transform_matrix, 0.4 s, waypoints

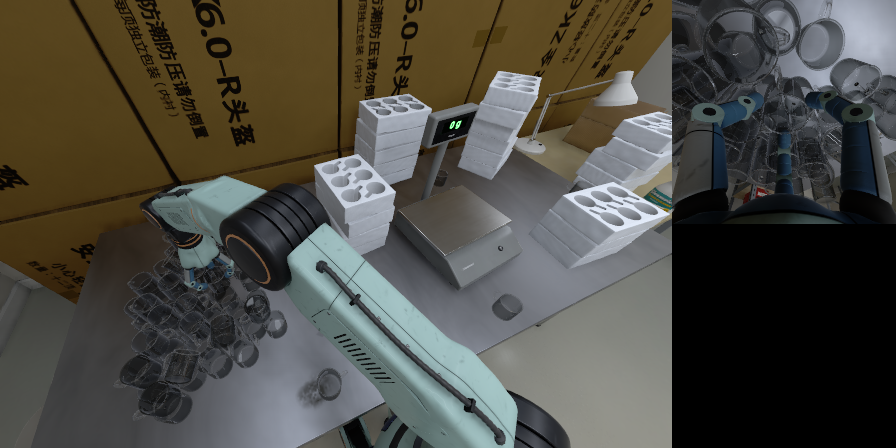R 522 356 901, -1 -1 -100, -98 -19 1, 55, tips 0 -35 147, 31 18 147, -31 18 147. Base. Head -22 47. Camera 47 180 1505, 63 -26 -73, -38 -93 0
matrix: 0.192 -0.981 -0.007 0.522 -0.981 -0.192 -0.007 0.356 0.006 0.008 -1.000 0.901; gripper: 0.055; thumb: 0.000 -0.035 0.147; index: 0.031 0.018 0.147; middle: -0.031 0.018 0.147
base: 0.000 0.000 0.000
head: -0.387 0.820

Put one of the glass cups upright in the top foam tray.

matrix: 0.192 -0.981 -0.007 0.522 -0.981 -0.192 -0.007 0.356 0.006 0.009 -1.000 0.903; gripper: 0.038; thumb: 0.000 -0.025 0.144; index: 0.017 0.010 0.142; middle: -0.017 0.010 0.142
